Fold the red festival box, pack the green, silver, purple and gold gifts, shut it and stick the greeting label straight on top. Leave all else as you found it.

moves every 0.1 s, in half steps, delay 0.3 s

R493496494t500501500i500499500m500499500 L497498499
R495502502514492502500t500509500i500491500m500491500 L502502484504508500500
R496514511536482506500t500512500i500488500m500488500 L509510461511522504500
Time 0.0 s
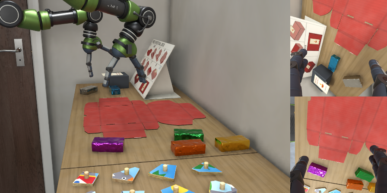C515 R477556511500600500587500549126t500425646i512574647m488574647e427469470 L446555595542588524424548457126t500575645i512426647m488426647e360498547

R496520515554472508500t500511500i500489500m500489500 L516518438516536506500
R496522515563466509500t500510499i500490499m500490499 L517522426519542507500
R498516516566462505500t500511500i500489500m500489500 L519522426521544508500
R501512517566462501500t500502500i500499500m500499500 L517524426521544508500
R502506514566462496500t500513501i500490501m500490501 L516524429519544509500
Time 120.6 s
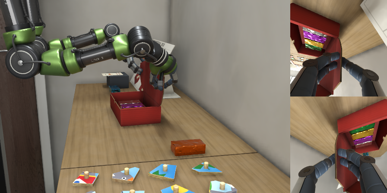C515 R510560512509574567401498516000t500492644i512505645m488508647e402532472 L489560586543574448575503566000t500508644i512495646m488492646e370533580

R448502526503580488500 L470502452502420486500
R450504531507572481500 L474504448503428481500
R450510531511562475500 L476510447503438472500
R450514529516554467500i500486493m500486493 L474514448504446465500
R453520521518540461500 L471520456507460457500i500516492m500513494
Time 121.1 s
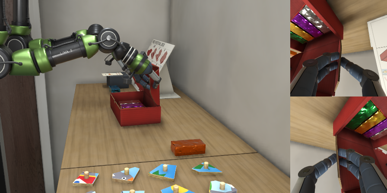C515 R501560514545573552424500565000t500491644i512505646m488505646e384533469 L482560580566572479531499595000t500508644i512495646m488494646e356532581

R456526513519526454500 L469526466507472453500
R460532503517512451500i500483491m500489494 L467532475512486449500
R462540498517504446500 L468538482513494446500
R463544497516500447500 L467542486516500447500t500482491i500518491m500510495
R468544497516498447500t500515493i500486493m500491495 L472544486516504449500
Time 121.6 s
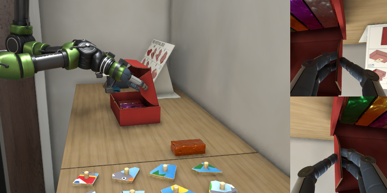C515 R492564517578548539452508587000t500491644i512507646m488503646e374530456 L477564572587548508495492600000t500509644i512493646m488496645e353531589

R476538495509494456500t500506498i500495498m500497499 L478536490516506458500
R484530494503490468500t500499500i500501500m500501500 L483528497515510469500
R490518492497486479500t500498500i500502500m500502500 L491516504513512485500
R488510488493486490500t500498500i500503500m500504500 L493508508514514496500
R467502480493490494500t500497499i500504500m500505500 L497504508
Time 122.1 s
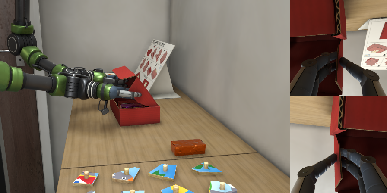C515 R487570516589517542455516588000t500490644i512508646m488503646e373529453 L472571570598517511492485598000t500509644i512492647m488497645e353531592

R440494474t500489500i500512500m500516501 L498502505507506501500
R412490470t500485500i500513500m500517501 Li500519490
R403488465t500490501
R428486443499502503500t500497500
R468484420t500501500 L498502501
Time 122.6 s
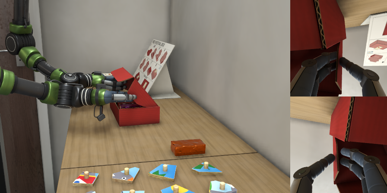C515 R478571512587513548450522584022t500478645i512518646m488516646e368526447 L471572571599513504498478598000t500508644i512492647m488496646e351530593

R507482405498510510500t500495500i500507500m500507500
R548476408493526529500t500486500i500515500m500515500
R581468422488542547500t500479500i500522500m500522500
R603464442486550561500t500477500i500523500m500524500
R610468457487550567500
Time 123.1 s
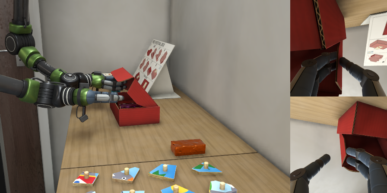C515 R472568496588519543454520586042t500469645i512529647m488529647e353520444 L471572571599513504498478598000t500508644i512492647m488496646e351530593

R610474472491544581500
R609480484498534593500t500497500 Lt500483492i500520490
R603484500508520606500
R595488512519508610500i500501500
R582492527531492609500
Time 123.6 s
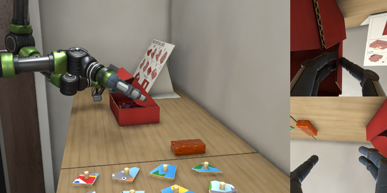C515 R495563485576564511478510597087t500447645i512551647m488552647e370530462 L471572571599513505498478598000t500508644i512492647m488496646e351530593

R569496537544478598500
R555502550557466588500 Li500521489
R544508559569458576500
R530514572578452561500
R518520584584448545500
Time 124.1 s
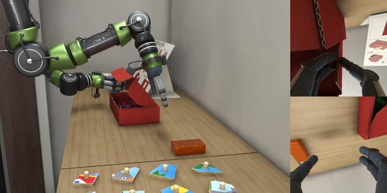C515 R511563491513594533478470593088t500446645i512552647m488552647e418529476 L471572571599513505498478598000t500508644i512492647m488496646e351530593

R504528597590444525500
R492536609596444505500
R484540615594450495500
R477540614587458489500
R471536612570468490500
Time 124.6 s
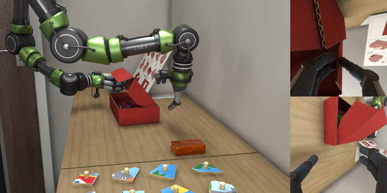C515 R514567510464556574467418546088t500446645i512552647m488552647e442519473 L471572571599513505498478598000t500508644i512492647m488496646e351530593

R458534607547480492500
R454528593524490496500
R462520561
R478510530
hold
